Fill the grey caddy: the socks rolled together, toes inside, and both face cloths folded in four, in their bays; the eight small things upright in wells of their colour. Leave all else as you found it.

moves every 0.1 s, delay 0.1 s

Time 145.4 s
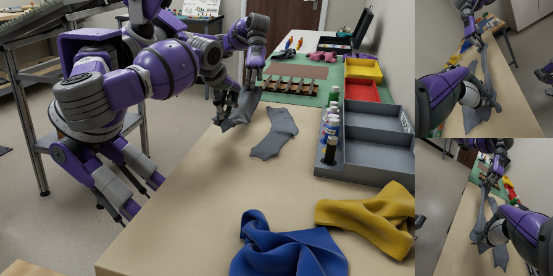C526 R509584468500600500562500579000t511542625i521541622m509556626r490543556e441549400 L537585536500600500510500599000t514460625i525450625m508446626r490457556e514567620

R500500500
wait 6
R502499499500499500500 L502499498
R505497497 L505497497
R508496495500499500500 L508495495500501500500
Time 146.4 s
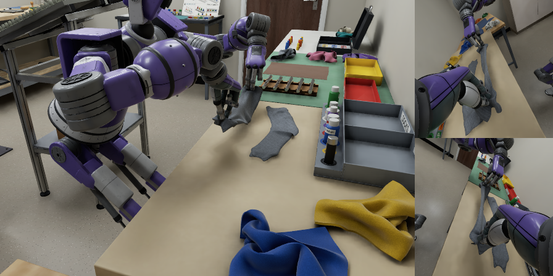C526 R509584468500600500561500579000t511542625i521541622m509556626r490543556e441549400 L537584536500600500510500599000t514460625i525450625m508446626r490457556e514568619

R511495494500498500500 L509494494
R513493493500498500500 L511493492500501500500
R515492492500497499500 L514491491500501500500
R516492492500497499500e510494503 L514492491
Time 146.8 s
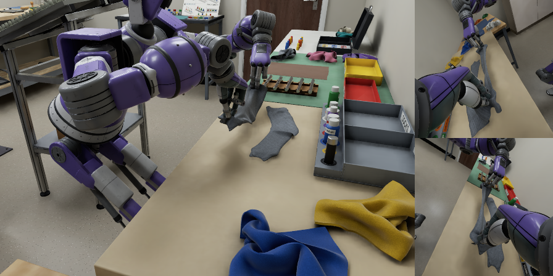C526 R514582466499600500560500580000t511542625i521541622m509556626r490543556e444548401 L541582533500600500512500599000t514460625i525450625m508446626r490457556e518568614

R516493492500498500500 L514492491500501500500
R516493491500498500500 L516494492
R517495492 L517496492500501499500
R518498493 L518499492
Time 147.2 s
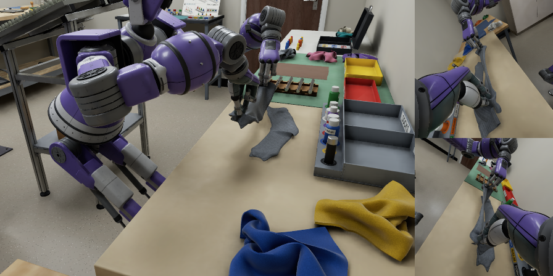C526 R521578462500600500556500583000t511542625i521541622m509556626r490543556e449547402 L548578529499600500513500599000t514460625i525450625m508446626r490457556e523568607

R519499493 L518500493
R519500493 L518500493
R519501493 L518501493
R518501493 L518501494
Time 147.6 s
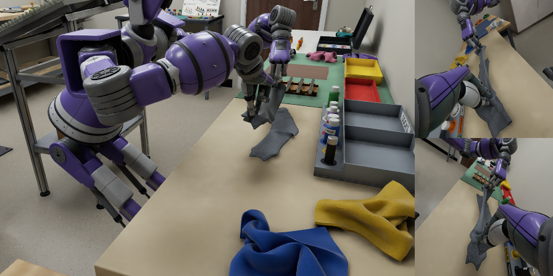C526 R530578459500600501556500583000t511542625i521541622m509556626r490543556e456547405 L557578525500600500514500599000t514460625i525450625m508446626r490457556e527567599

R519501493 L518501494
R519501493 L518501494
R518501494 L518501494
R518501494e512497507 L518501493e506493487
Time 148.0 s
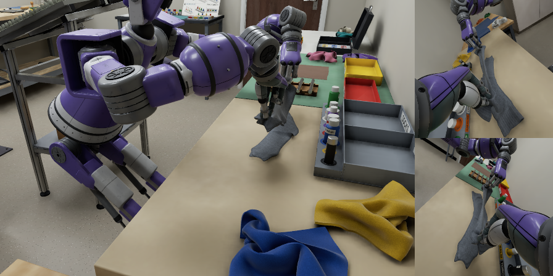C526 R538578456500600501556500583000t511542625i521541622m509556626r490543556e460548407 L564578523500600500514500599000t514460625i525450625m508446626r490457556e529566595

R519501493e512496507 L518501493
R518503493 L517505494
R516507494 L515509495
R511512497 L509513497
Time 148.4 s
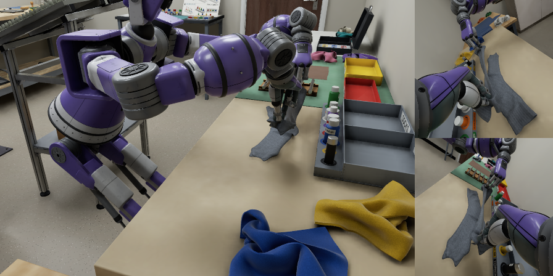C526 R547580453500600501556500583000t511542625i521541622m509556626r490543556e467547411 L572580519500600500514500599000t514460625i525450625m508446626r490457556e532564588

R504517499 L502517500
R498519500 L497519501
R495519501 L494518502
R492518503 L492516503
